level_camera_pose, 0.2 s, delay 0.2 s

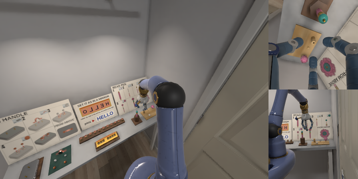R 69 573 548, 0 99 13, -41 -11 90, 44, tips 0 -30 146, 26 14 147, -26 15 147. Base. Camera 729, 0 58 82, 100 0 0
R517643387500599513459489590044t500500500i500500500m500500500 B500500500

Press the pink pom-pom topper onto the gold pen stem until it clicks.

R535650399502596527441479578045t500499500i501501500m499501500
